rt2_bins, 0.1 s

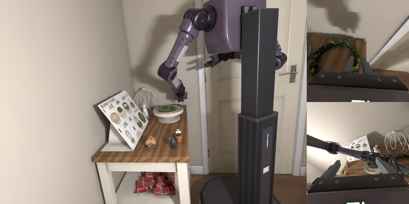R 319 12 380, 17 96 -23, 88 -26 -40, 110. L 544 56 83, 64 -41 -66, -54 -84 0, 25. Base. Camera -665 811 448, 90 -37 -24, -40 -91 -12

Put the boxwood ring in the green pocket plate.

0 128 128 128 128 128 128 0 128 128 126 128 128 127 150 128 128 128
